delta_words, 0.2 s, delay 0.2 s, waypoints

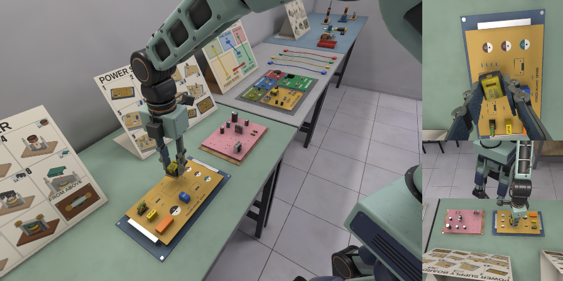R -116 435 433, 0 100 0, 92 0 -40, 35. Base. Camera 528, -2 63 78, 100 3 0

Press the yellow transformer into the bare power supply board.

R left 14 down 26 near 24 cw 10 close 35 B500500500
